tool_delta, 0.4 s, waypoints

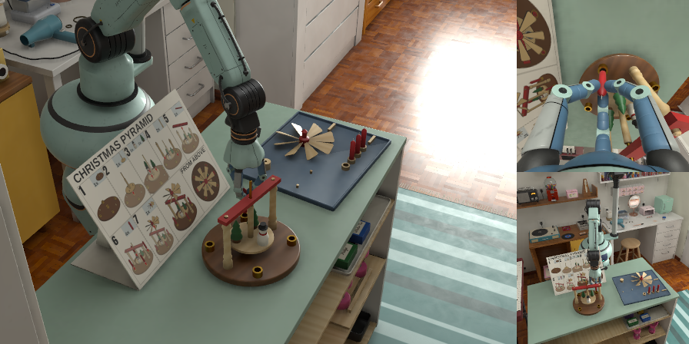R -34 1005 1302, 0 100 -2, 68 -1 -74, 9, tips 0 -13 146, 9 5 145, -11 7 145. Base. Camera 1114, 0 59 81, 100 0 0

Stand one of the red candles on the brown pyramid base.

R502501515502499500491t500509495i489493493m512493493 B500500500
